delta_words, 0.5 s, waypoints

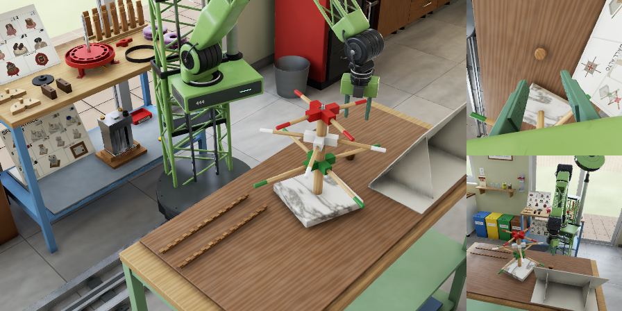R 360 965 1550, 0 100 0, 95 0 -30, 54. Base. Camera 1972, -2 58 81, 100 4 0

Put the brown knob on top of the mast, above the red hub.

R left 5 down 130 away 14 ccw 17 B500500500
